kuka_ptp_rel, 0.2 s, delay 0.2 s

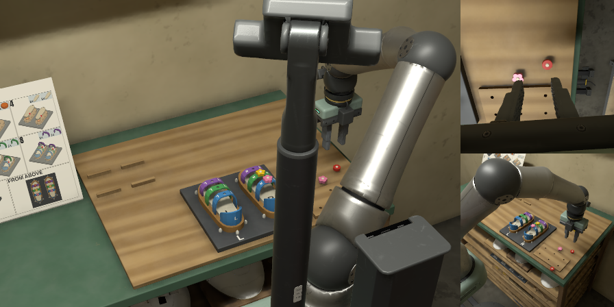R joints 70 42 51 101 142 -56 -6, 475 -285 111, 0 0 -100, 5 -100 0, 34. Torso joints 542. Base. Camera -688 532 1141, 72 -33 -61, -42 -91 -1

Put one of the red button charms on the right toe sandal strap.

PTP_REL {A1 -0.07, A2 0.24, A3 -0.11, A4 -0.23, A5 -0.13, A6 0.00, A7 -0.06}
